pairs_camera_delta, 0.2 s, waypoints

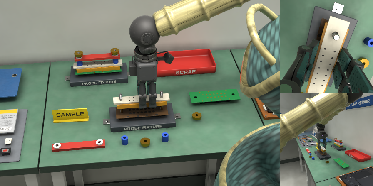R 21 14 1415, 3 79 61, 9 61 -79, 37. Camera 963, -3 -79 -61

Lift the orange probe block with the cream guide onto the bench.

position x=-1 y=-29 z=-22 grip=-10
